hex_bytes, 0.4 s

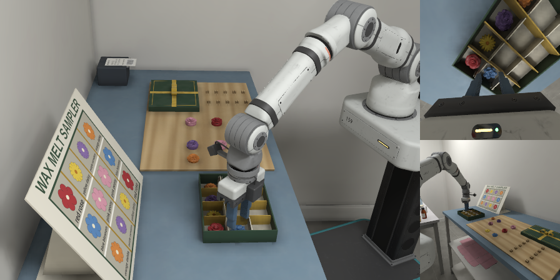R 94 674 783, 0 100 1, 66 -1 75, 38. Base. Camera 721, 2 51 86, 100 -4 0

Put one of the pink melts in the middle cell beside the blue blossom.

93F94B71B8008008008F4800800800
